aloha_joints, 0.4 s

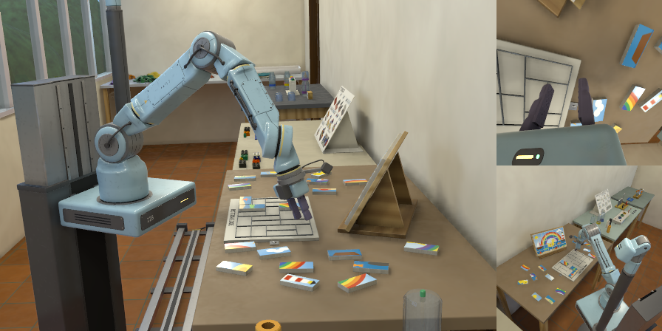R joints -8 48 -26 94 43 37 66, 675 -75 66, 34 6 -94, 77 -59 24, 41. Torso joints 541. Base. Camera 1148 -1311 532, -44 86 -25, 90 44 -4
[-0.139, 0.829, -0.460, 1.638, 0.748, 0.648, 1.153, 0.57, 0.541, 0.000, 0.000, 0.000]

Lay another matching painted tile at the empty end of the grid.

[0.011, 1.042, -0.515, 1.232, 0.876, 0.807, 1.464, 0.57, 0.541, 0.000, 0.000, 0.000]
